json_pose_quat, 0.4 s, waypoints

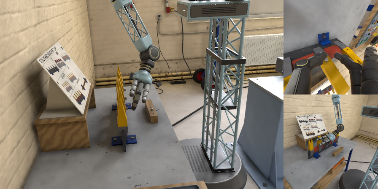R 453 387 159, 32 60 -73, -14 79 59, 21, tips 0 -24 176, 30 113 167, 0 21 178, -30 122 159. Camera 424 1503 660, -1 -93 -37, -100 2 -4
{"arm": {"position": [0.453, 0.387, 0.159], "rotation": [0.175, -0.012, 0.931, 0.321], "gripper": 0.021, "thumb": [0.000, -0.024, 0.176], "index": [0.030, 0.113, 0.167], "middle": [0.000, 0.021, 0.178], "ring": [-0.030, 0.122, 0.159]}}

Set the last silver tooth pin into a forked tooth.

{"arm": {"position": [0.465, 0.364, 0.149], "rotation": [0.155, -0.133, 0.971, 0.127], "thumb": [0.000, -0.024, 0.177], "index": [0.030, 0.121, 0.160], "ring": [-0.030, 0.124, 0.157]}}
